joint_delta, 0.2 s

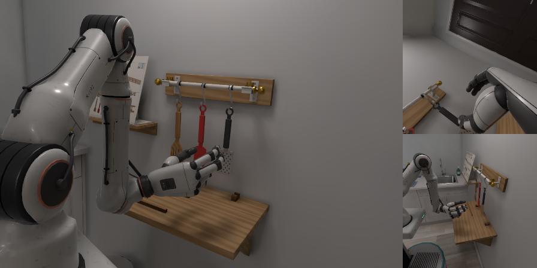R joints -32 40 140 116 -139 146, 559 63 228, 95 13 28, 9 -98 15, 71, tips 21 20 177, 33 112 178, 9 112 178, -14 57 94, -31 56 84. Torso joints 574. Base. Camera -42 -453 448, 73 65 -20, 67 -74 7

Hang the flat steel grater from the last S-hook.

done
